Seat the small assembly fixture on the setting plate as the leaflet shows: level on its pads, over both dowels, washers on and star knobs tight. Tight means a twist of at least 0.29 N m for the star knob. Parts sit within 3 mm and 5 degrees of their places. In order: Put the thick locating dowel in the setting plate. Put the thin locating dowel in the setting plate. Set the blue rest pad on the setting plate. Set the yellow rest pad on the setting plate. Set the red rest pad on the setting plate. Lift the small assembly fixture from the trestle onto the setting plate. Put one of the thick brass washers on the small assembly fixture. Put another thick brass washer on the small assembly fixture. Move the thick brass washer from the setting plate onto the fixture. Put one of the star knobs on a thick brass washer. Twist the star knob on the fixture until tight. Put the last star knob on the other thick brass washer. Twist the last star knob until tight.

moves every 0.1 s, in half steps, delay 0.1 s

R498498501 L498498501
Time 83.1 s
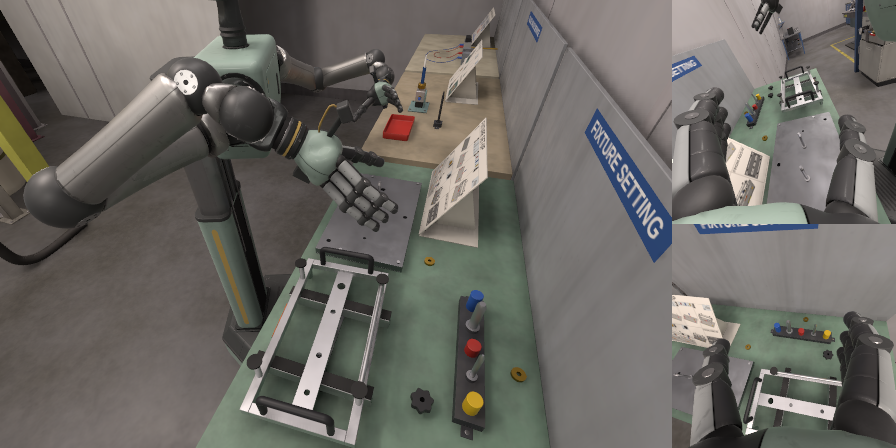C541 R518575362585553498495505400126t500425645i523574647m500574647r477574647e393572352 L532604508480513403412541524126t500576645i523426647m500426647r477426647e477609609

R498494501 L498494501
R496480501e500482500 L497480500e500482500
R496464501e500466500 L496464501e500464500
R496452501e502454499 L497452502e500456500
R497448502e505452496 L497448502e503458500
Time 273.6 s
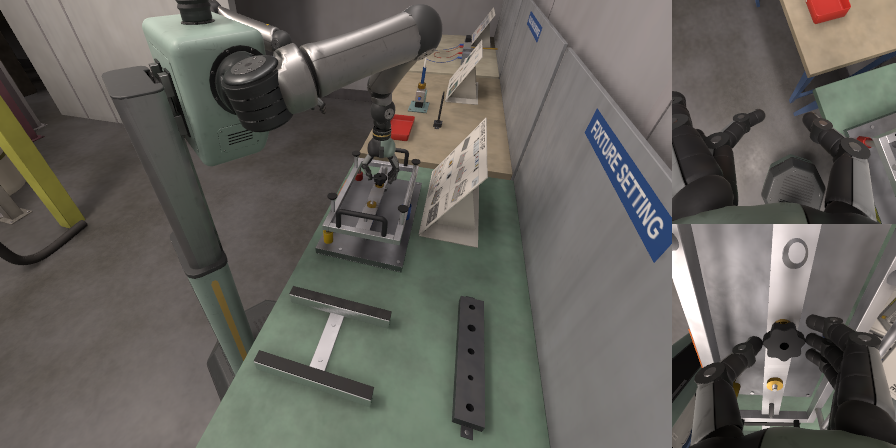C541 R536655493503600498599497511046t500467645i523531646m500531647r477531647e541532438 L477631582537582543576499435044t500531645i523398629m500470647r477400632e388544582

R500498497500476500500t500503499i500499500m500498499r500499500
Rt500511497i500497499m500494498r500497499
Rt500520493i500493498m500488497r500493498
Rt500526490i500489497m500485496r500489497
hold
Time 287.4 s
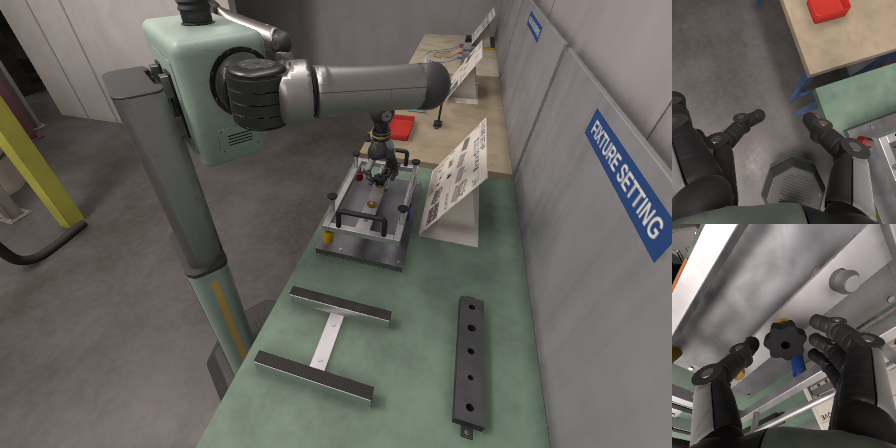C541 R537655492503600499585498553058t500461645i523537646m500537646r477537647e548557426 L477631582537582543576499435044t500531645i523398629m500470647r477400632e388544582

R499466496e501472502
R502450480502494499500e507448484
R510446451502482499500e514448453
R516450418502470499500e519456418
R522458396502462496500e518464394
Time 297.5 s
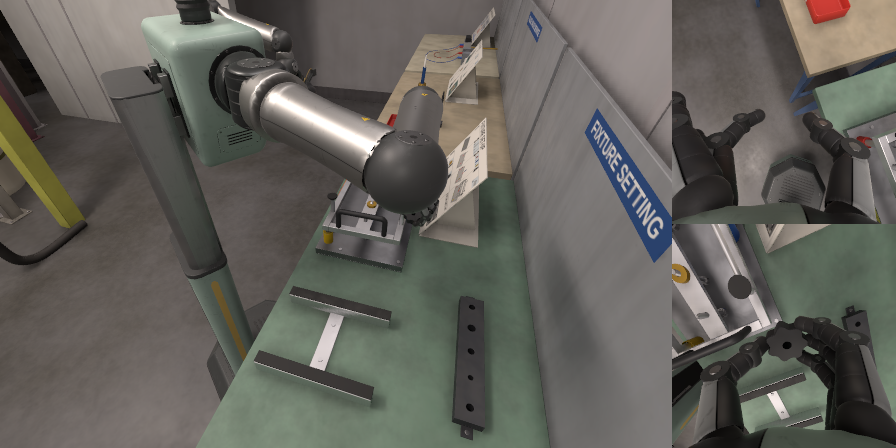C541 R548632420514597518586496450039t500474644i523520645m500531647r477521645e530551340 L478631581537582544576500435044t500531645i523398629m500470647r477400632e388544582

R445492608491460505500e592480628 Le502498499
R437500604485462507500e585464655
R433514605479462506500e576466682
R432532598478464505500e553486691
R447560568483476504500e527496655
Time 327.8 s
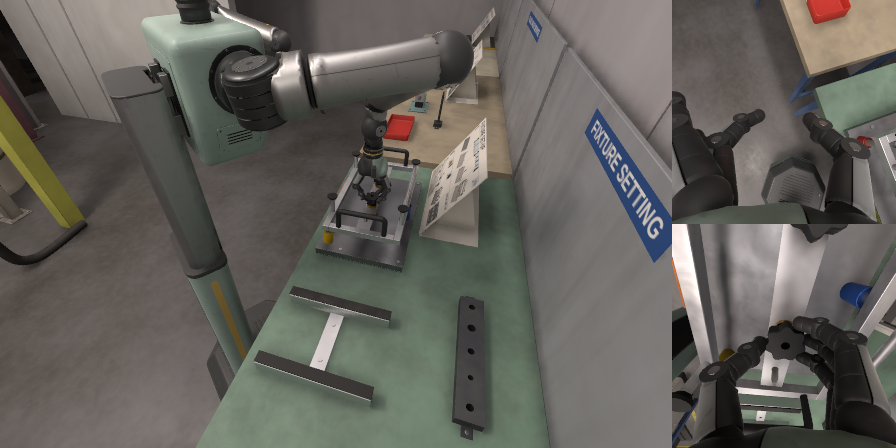C541 R527655464502600497594497465040t500472644i523518645m500530647r477520645e552542411 L477631582537582543576499435044t500531645i523398629m500470647r477400632e388544582

R502498499502616499500
R503498498502612499500e503516488
R500498497502614499500
R500498497500612500500
R500498497500614500500
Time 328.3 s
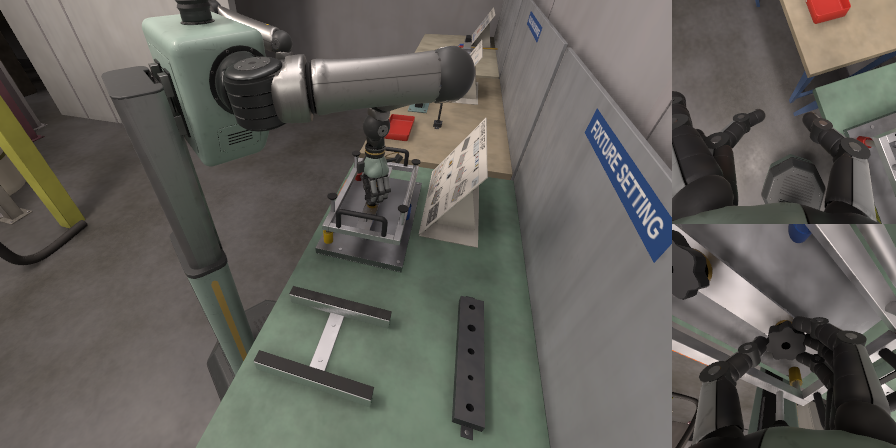C541 R528655465498600497524497403040t500473644i523518645m500530647r477520645e552547407 L477631581537582543576499435044t500531645i523398629m500470647r477400632e388544582

R500498497502614499500e502514483
R498498497502612499500
R498498497502610499500
R496498498502612499500
R496498498502614499500e500516487
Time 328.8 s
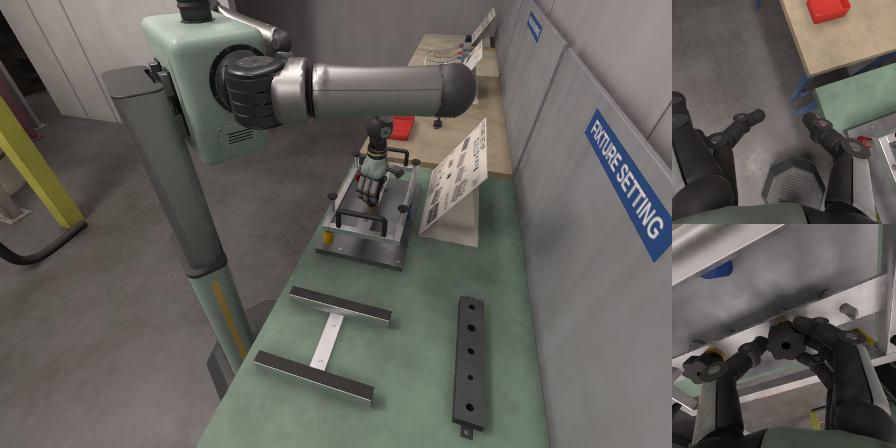C541 R528655464497600500426497433040t500473644i523518645m500530647r477520645e553553402 L478631581537582544576500435044t500531645i523398629m500470647r477400632e388543582

R496500498502612499500
R496498501502614499500
R496498501502614499500e500514490
R496498501502612499500
R496498501500614497500e501496504
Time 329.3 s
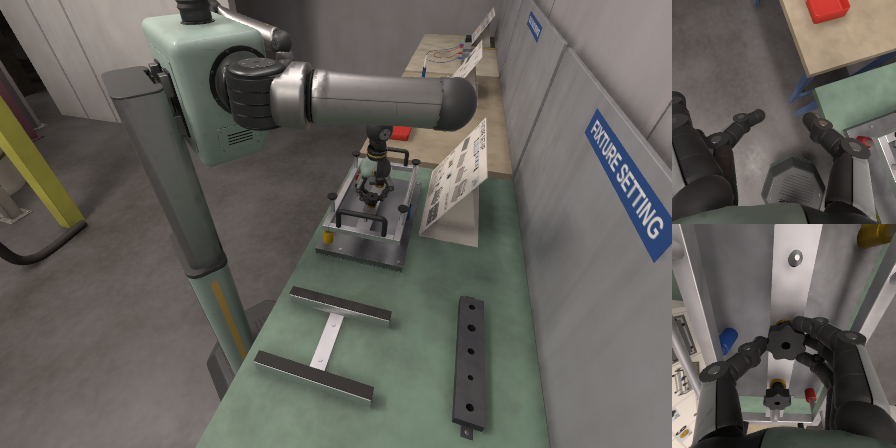C541 R528655463498600503406497533040t500472644i523518645m500530647r477520645e553557398 L478631581537582544576500435044t500531645i523398629m500470647r477400632e388544582

R497498502500614497500e502490509
R497498502500616497500
R498498504500614497500e501488517
R500500503500616497500t500525491i500497499r500489497
R501498504500618497500i500501500r500487496e501490517
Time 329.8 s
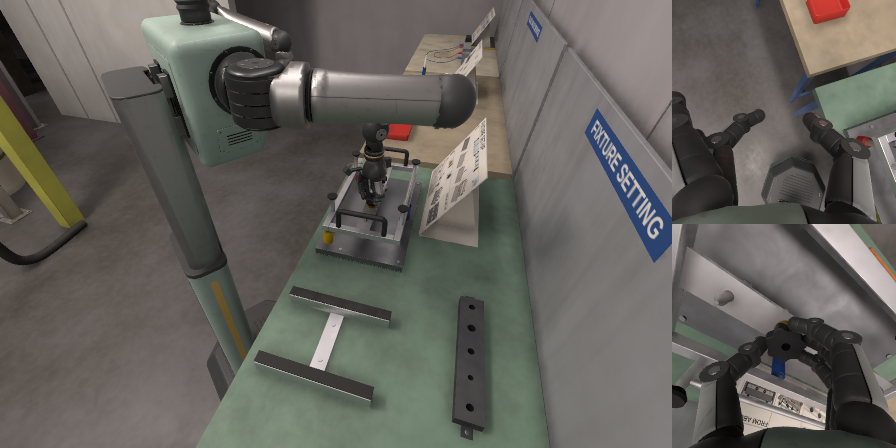C541 R527655463502600502494498600039t500473644i523512643m500530647r477522646e553555400 L477631581537582544576500435044t500531645i523398629m500470647r477400632e388544582

R502498503502590499500e499482518
R507498502502546499500
hold
hold
hold
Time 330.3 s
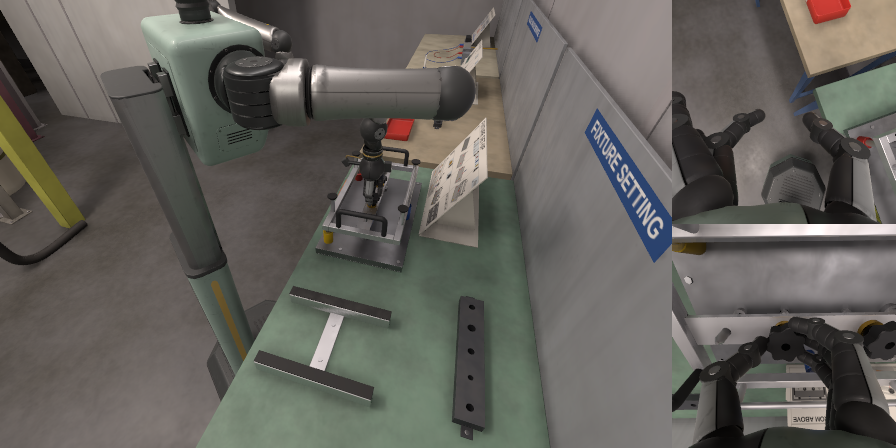C541 R527655464502600502524498597039t500473644i523514644m500530647r477522646e553553402 L477631581537582544576500435044t500531645i523398629m500470647r477400632e388544582

R504500502500534497500
R504500502500568497500
R503498500502578499500e499506506
R504498502502574499500
R506498498499548498500
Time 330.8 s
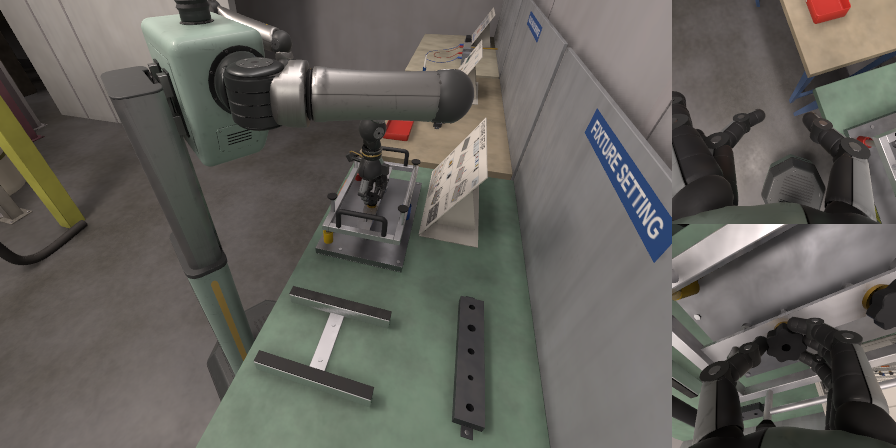C541 R527655464503600500568498573038t500473644i523513643m500529647r477523646e553554403 L477631582537582543576499435044t500531645i523398629m500470647r477400632e388544582

Ri500502501r500485495
hold
R505500496502504499500
hold
hold
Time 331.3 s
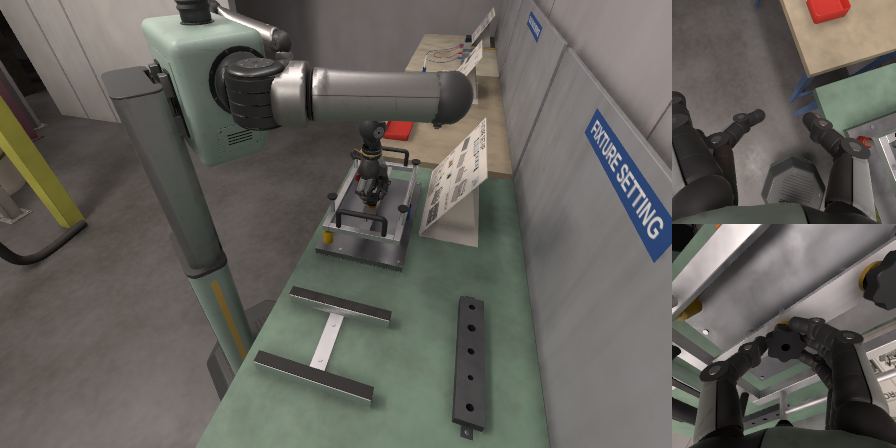C541 R527655464503600500574498567039t500473644i523515644m500530647r477522646e553555403 L477631581537582543576499435044t500531645i523398629m500470647r477400632e388544582

Rt500519494m500484496r500489497
Rt500506498m500494499r500496499
Rt500499500m500501500r500501500
Ri500501500
Ri500502500m500501500r500501500
Rt500501500m500501500r500501500
Rt500498500i500504500m500503500r500503500
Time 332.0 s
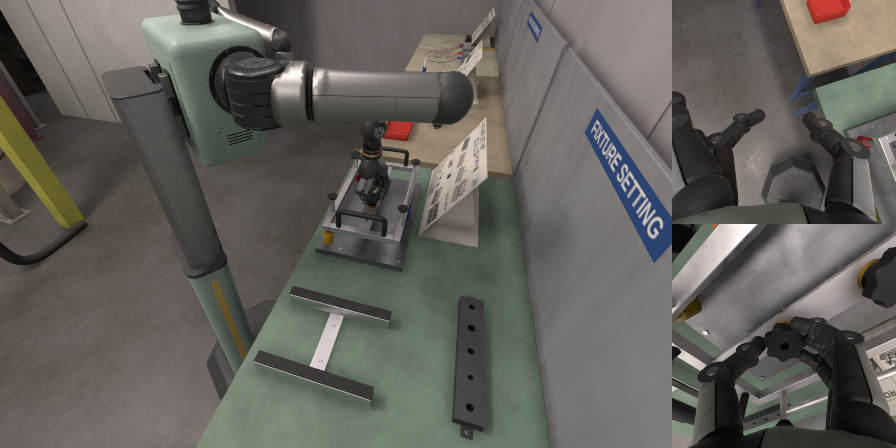C541 R527655464503600500575498566043t500470644i523516644m500531647r477524646e553555403 L477631581537582543576499435044t500531645i523398629m500470647r477400632e388544582

Rt500494500i500512501m500506500r500509500
Rt500491500i500520501r500510500
Rt500492500i500516501m500503499
Rt500497500i500508501m500500499
Rt500501500i500502501m500498499
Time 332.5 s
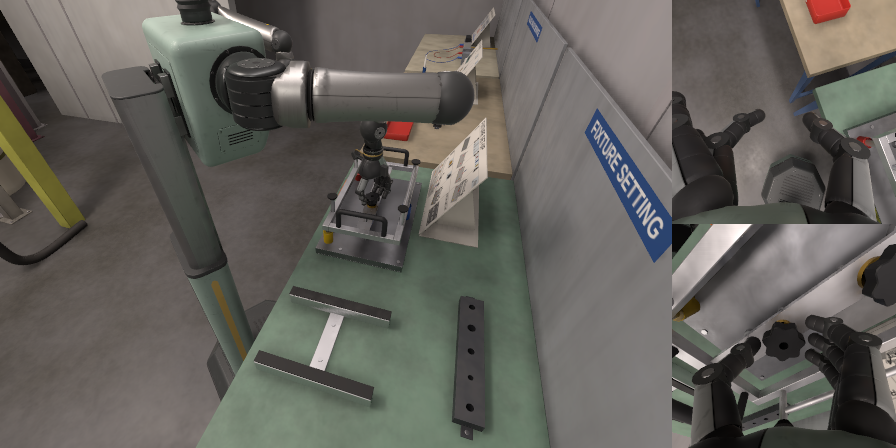C541 R528655464503600500575498566055t500462645i523535646m500535646r477534646e553555403 L477631581537582543576499435044t500531645i523398629m500470647r477400632e388544582

hold
R499498498m500499500
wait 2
R499498498500492500500
R498498497500450500500
R499498496498406501500e500486500
R502500496498388501500
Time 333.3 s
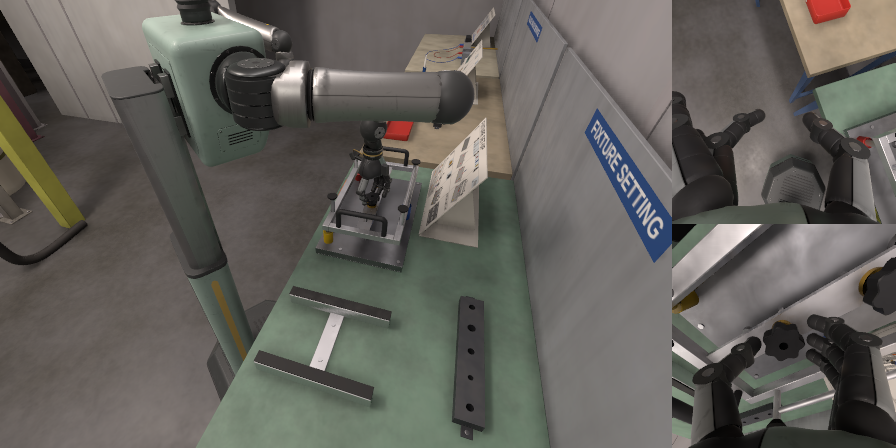C541 R528655464503600501545498589053t500464645i523534646m500535646r477534646e553553403 L477631581537582544576499435044t500531645i523398629m500470647r477400632e388544582

R502498499500382500500e500482497
R500500497500382500500
R500498497500384500500
R500498497498384501500e500482503
R500498497498384501500
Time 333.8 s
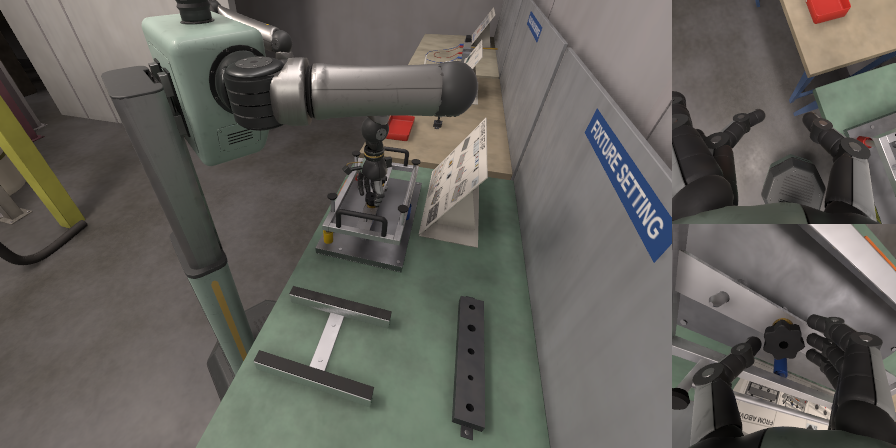C541 R528655464501600503448498586053t500464645i523534646m500535646r477534646e553549402 L477631581537582544576500435044t500531645i523398629m500470647r477400632e388544582

R500498500500384503500
R500498500500384503500t500501500i500499500m500499500r500499500e499480511
R500500500500382500500t500505500i500495500m500495500r500495500
R499500498500392500500t500508500i500492500m500492500r500492500
R498500497500432500500t500511500i500489500m500489500r500490500
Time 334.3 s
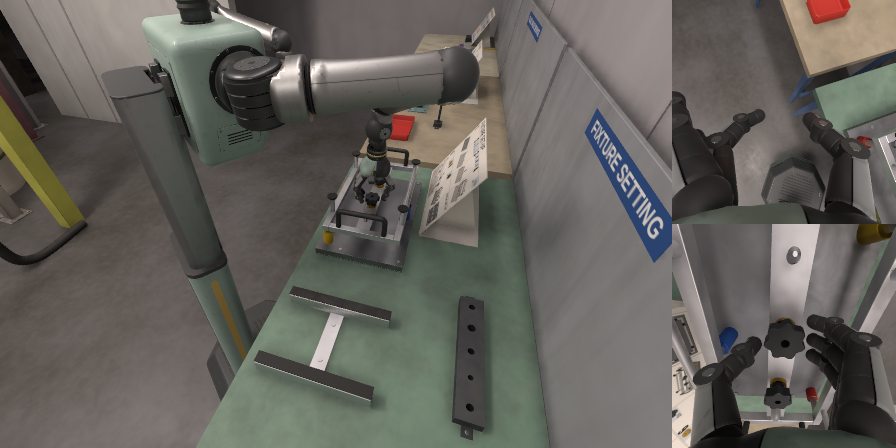C541 R528655464497600502400498492049t500466645i523532646m500532646r477532646e552544404 L477631581537582544576500435044t500531645i523398629m500470647r477400632e388544582

Rt500502500i500499500m500499500r500500501
R500498497500498500500t500509498i500498500m500495499r500498500
Rt500519494i500494498m500490497r500494498
R500498497500508500500t500525491i500489497m500485496r500489497
R498498497500548500500t500522491i500491497e500506497
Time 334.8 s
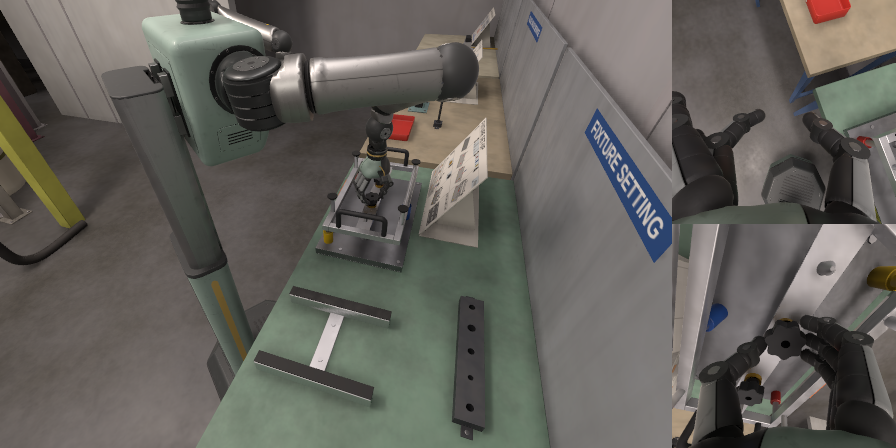C541 R528655464497600502404498474040t500473644i523524646m500531647r477524645e552544405 L477631581537582543576500435044t500531645i523398629m500470647r477400632e388544582

R496498495502594499500t500525490i500489497m500477494r500490498
R495498497502614499500m500476494e501516492
R493498501502622499500i500495499r500489497
R497498505502624499500i500501501r500486496
R497498505502624499500i500503502e502520499
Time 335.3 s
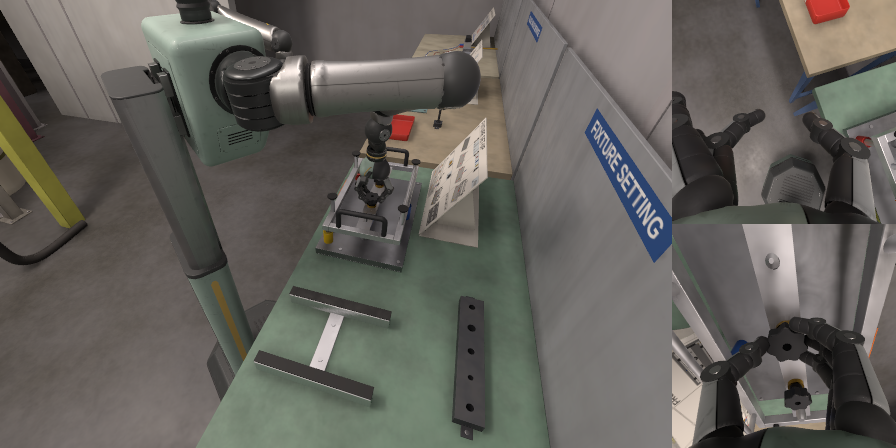C541 R528655463499600503419498559039t500474644i523513643m500531647r477524646e553549401 L477630581537582544576500435044t500531645i523398629m500470647r477400632e388544582

R499498508502622496500r500484495
R499498506502614499500e499514508
R499498506502576499500i500501500r500488496
hold
hold
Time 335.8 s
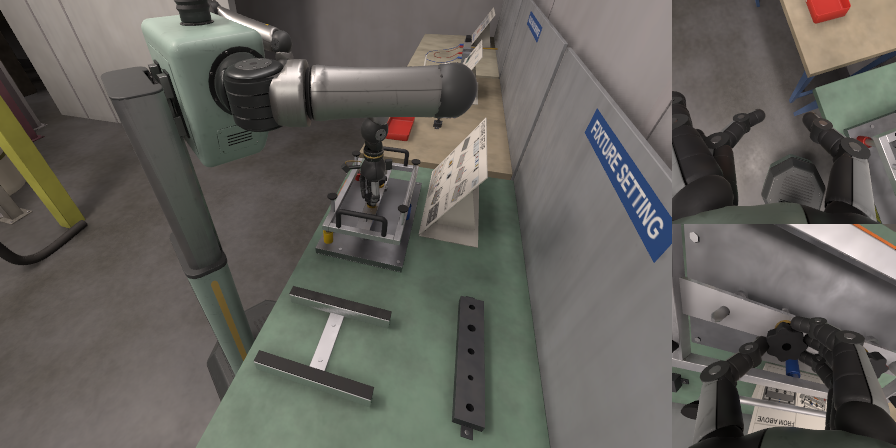C541 R527655463502600502492498600039t500474644i523517645m500531647r477522646e553551402 L477631581537582543576499435044t500531645i523398629m500470647r477400632e388544582

R501498504
Rt500519494i500499500m500482496r500491498
Rt500507498m500494499r500497499
Rt500499500i500501500m500501500r500501500
hold
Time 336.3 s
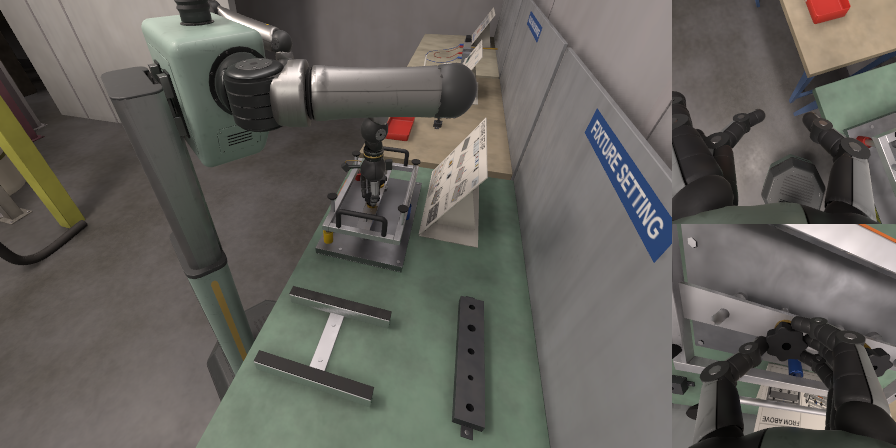C541 R527655463502600502493498600040t500473644i523517645m500531647r477522646e553551402 L477631581537582544576500435044t500531645i523398629m500470647r477400632e388544582

Ri500502500m500501500r500501500
Rt500501500i500502500m500501500r500502500
Rt500499500i500504500m500503500r500504500
Rt500494500i500511501m500507500r500509501
Rt500489500i500520501m500509500r500512501
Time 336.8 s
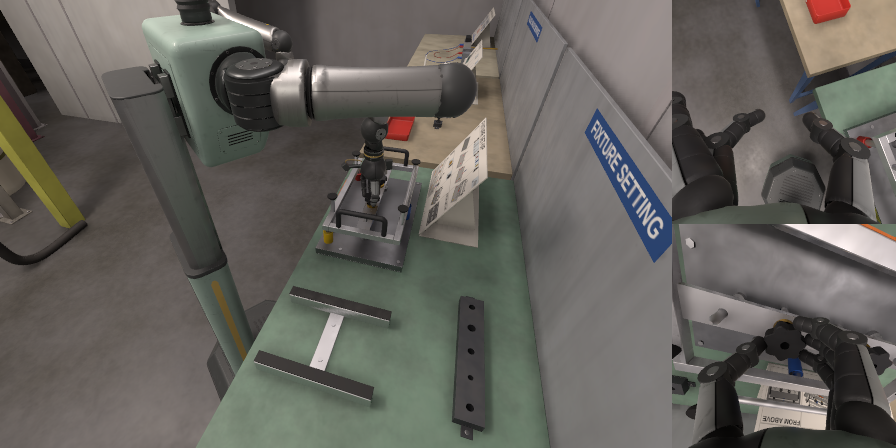C541 R528655464502600502494498600046t500469644i523521645m500533647r477525646e553551402 L477631581537582544576500435044t500531645i523398629m500470647r477400632e388544582

Rt500489500i500516501m500506500
Rt500494500i500509500m500502499
Rt500499501i500502501m500499500
Rm500498500
Rt500501500m500498500r500501500
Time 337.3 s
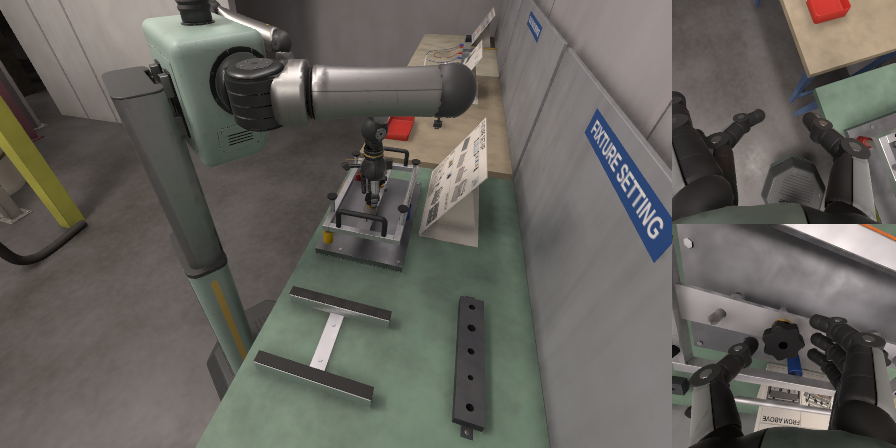C541 R528655464502600502494498600059t500461645i523537647m500538647r477536647e553551402 L477631581537582544576499435044t500531645i523398629m500470647r477400632e388544582

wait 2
R500494497
R500476497
R498454497
R498438497503492498500
R499430498503482495500e497442493
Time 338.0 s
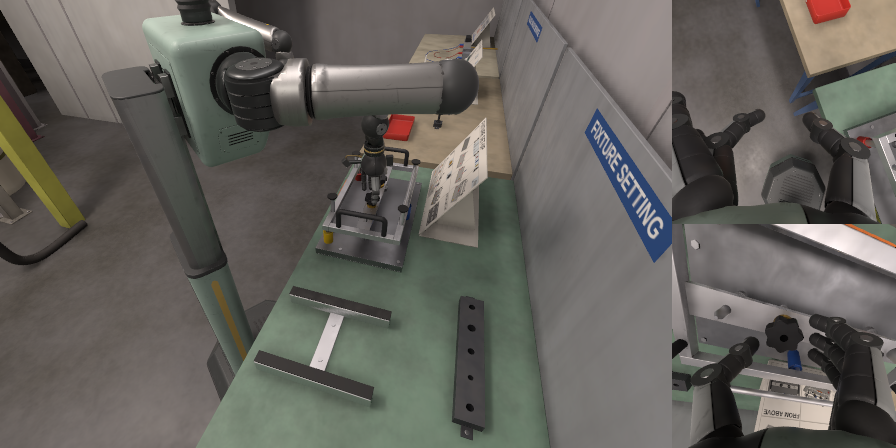C541 R528648464503600503493498600059t500461645i523537647m500538647r477537647e553546400 L477631581537582543576499435044t500531645i523398629m500470647r477400632e388544582

R499430498504466489500e495424494
R498434497509450485500e490438485
R498438497509444483500
R498442497507444484500
R499458496506458488500
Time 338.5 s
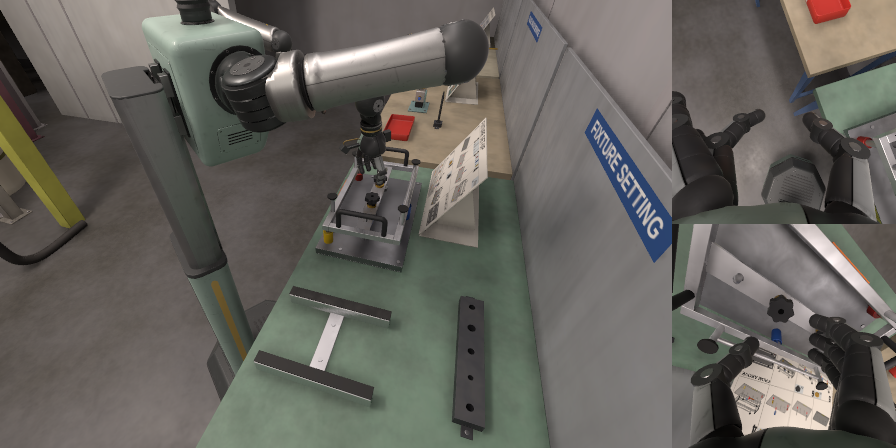C541 R528629464513598514449495586059t500461645i523537647m500538647r477537647e551531394 L477631581537582543576499435044t500531645i523398629m500470647r477400632e388544582

R499472496505470491500
R499484498
R500494500502496499500
hold
hold
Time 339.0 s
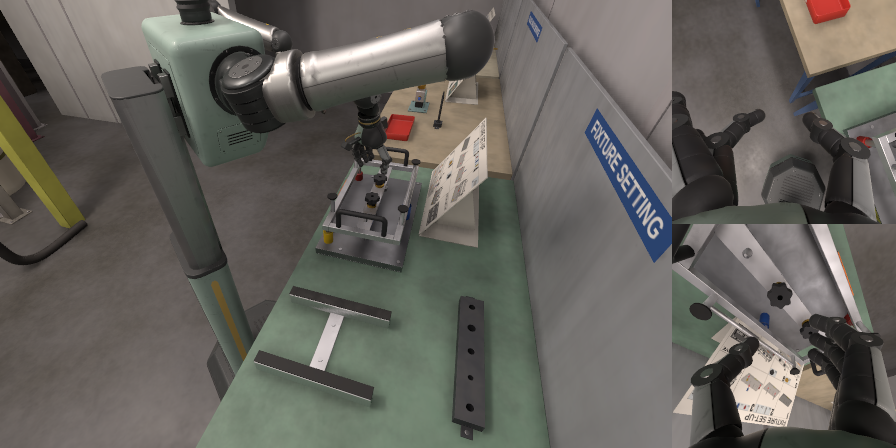C541 R528625464515597518438495578059t500461645i523537647m500538647r477537647e550530391 L477631581537582544576499435044t500531645i523398629m500470647r477400632e388544582

hold
hold
R498498497
hold
hold
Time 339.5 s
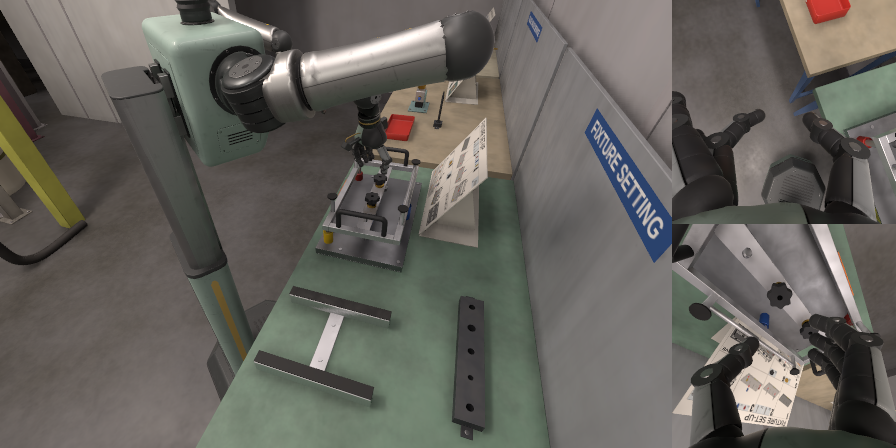C541 R528625464515597518438495578059t500461645i523537647m500538647r477537647e550530391 L477631581537582544576500435044t500531645i523398629m500470647r477400632e388544582

hold
hold
hold
hold
hold
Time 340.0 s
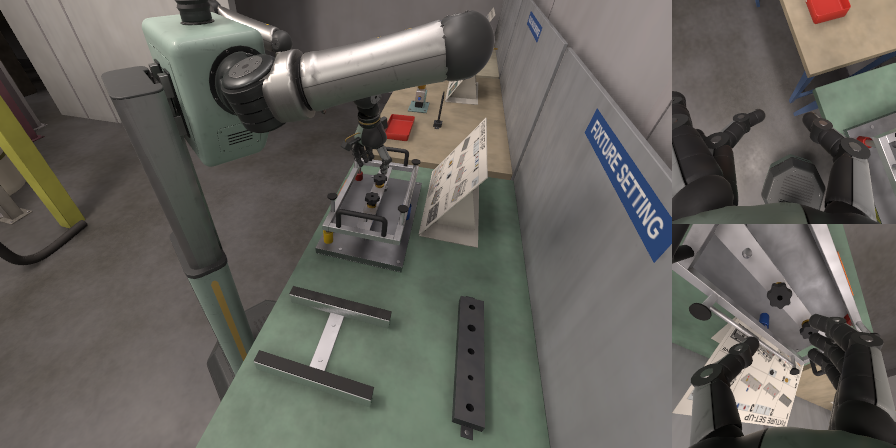C541 R528625464515597518438495578059t500461645i523537647m500538647r477537647e550530391 L477631581537582544576499435044t500531645i523398629m500470647r477400632e388544582

done
